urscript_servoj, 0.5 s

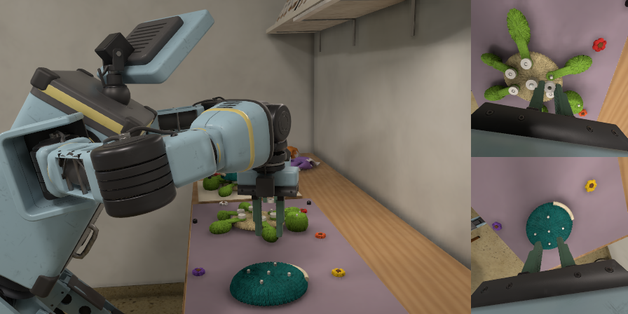R joints 134 62 -92 113 -82 96 -21, 471 -310 138, 0 0 -100, 95 -30 0, 30. L joints 128 21 -94 91 95 -89 -33, 534 67 86, -1 0 -100, 98 -21 -1, 20. Torso joints 321. Base. Camera 352 -1102 440, 7 98 -19, 100 -8 -3
servoj([2.3466, 1.0776, -1.5973, 1.9753, -1.4257, 1.6747, -0.3600]) # right
rq_move(186) # right
servoj([2.2336, 0.3675, -1.6324, 1.5811, 1.6614, -1.5457, -0.5732]) # left
rq_move(209) # left
set_torso([0.321])
set_base([0.000, 0.000, 0.0000])

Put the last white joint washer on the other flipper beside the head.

servoj([2.2144, 0.3793, -1.6394, 1.5763, 1.6438, -1.5324, -0.5909]) # left
rq_move(254) # left
set_base([0.000, 0.000, -0.0001])
